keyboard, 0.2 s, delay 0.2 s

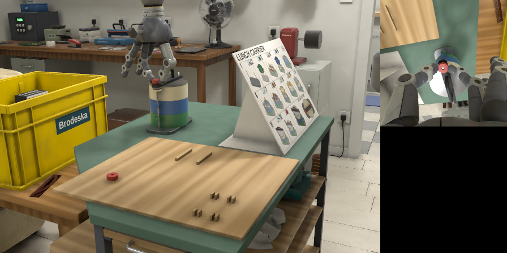R -108 235 1265, 0 100 -1, -76 1 65, 20, tips 0 -25 175, 30 111 168, 0 19 177, -30 110 169. Base. Camera 415, -1 30 95, 100 2 0

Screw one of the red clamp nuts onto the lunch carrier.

> r1 q3 x15 thumb 0 -5 2 index 0 5 -3 middle 0 8 3 ring 0 1 -1
